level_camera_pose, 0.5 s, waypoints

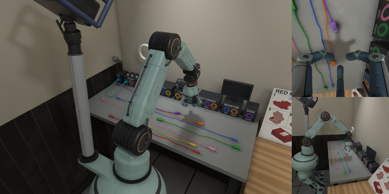R 247 690 958, 6 100 4, 92 -7 38, 33, tips 0 -24 132, 21 12 132, -21 12 133. Base. Camera 786, -2 54 84, 100 4 0
R562673489506600504592493538033t500500500i500500500m500500500 B500500500

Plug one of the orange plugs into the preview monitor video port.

R564673485504600499600496504033
